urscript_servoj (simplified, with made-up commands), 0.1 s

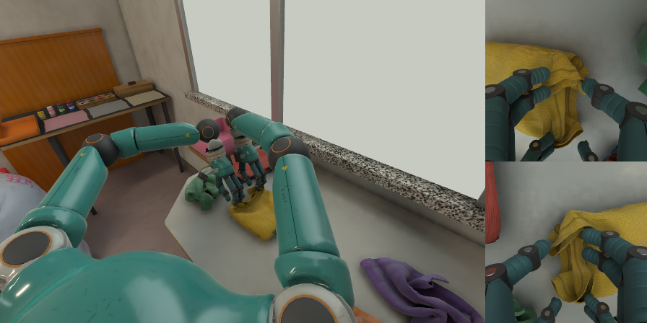R joints 136 22 -101 41 -66 100 -14, 607 -28 53, -18 -23 -96, -50 -81 29, 34, tips 0 -26 146, 12 25 147, -12 25 147. L joints 123 53 -78 90 -65 79 121, 516 23 55, -20 -29 -94, 49 80 -35, 34, tips 0 26 146, 12 -25 147, -12 -25 147. Torso joints 275. Base. Camera -32 -208 598, 79 26 -56, 27 -96 -8
right: servoj([2.3808, 0.3909, -1.7622, 0.7191, -1.1467, 1.7522, -0.2359])
right: rq_move(186)
right: set_thumb([0.000, -0.026, 0.146])
right: set_index([0.012, 0.025, 0.147])
right: set_middle([-0.012, 0.025, 0.147])
left: servoj([2.1550, 0.9332, -1.3656, 1.5788, -1.1346, 1.3827, 2.1044])
left: rq_move(187)
left: set_thumb([0.000, 0.026, 0.146])
left: set_index([0.012, -0.025, 0.147])
left: set_middle([-0.012, -0.025, 0.147])
set_torso([0.275])
set_base([0.000, 0.000, 0.0000])

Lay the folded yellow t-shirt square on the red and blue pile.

right: servoj([2.3837, 0.4160, -1.7458, 0.7598, -1.1490, 1.6966, -0.2169])
right: rq_move(185)
left: servoj([2.1779, 0.9323, -1.3848, 1.5835, -1.1716, 1.4000, 2.1195])
left: rq_move(186)
set_base([0.000, 0.000, 0.0002])
